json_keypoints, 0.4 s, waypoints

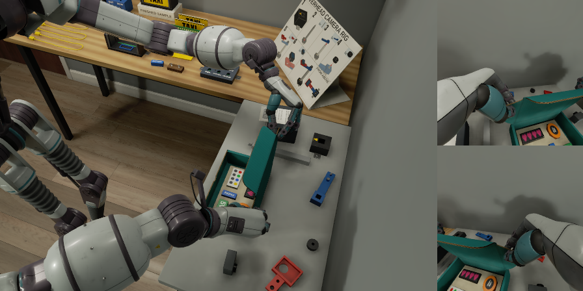R 799 -133 192, 6 61 -79, 100 -8 2, 0, tips 22 46 154, 30 67 156, 6 67 155. L 820 163 192, -3 -62 -79, -100 7 -1, 0, tips 22 -46 153, 30 -66 155, 6 -67 154. Base. Camera 833 -576 1008, -17 61 -78, 96 27 0
{"right": {"points": [791.5, -206.1, 286.7, 789.3, -132.2, 191.6, 809.2, -133.8, 192.1], "thumb": [21.8, 46.4, 154.1], "index": [30.2, 66.6, 155.6], "middle": [6.1, 66.8, 155.3]}, "left": {"points": [823.9, 237.3, 286.4, 810.3, 163.9, 191.9, 830.3, 162.6, 192.2], "thumb": [21.5, -46.1, 152.7], "index": [29.9, -65.8, 154.6], "middle": [5.7, -66.8, 154.0]}, "base": [0.0, 0.0, 0.000]}

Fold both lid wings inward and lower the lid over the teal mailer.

{"right": {"points": [791.2, -205.8, 286.0, 789.1, -131.9, 191.0, 809.0, -133.4, 191.4], "thumb": [22.8, 63.5, 147.0], "index": [29.1, 56.4, 150.5], "middle": [6.1, 62.8, 152.2]}, "left": {"points": [823.9, 237.7, 286.8, 810.4, 164.3, 192.3, 830.4, 163.0, 192.5], "thumb": [23.5, -62.7, 148.0], "index": [29.1, -55.1, 150.8], "middle": [6.2, -61.9, 152.2]}}
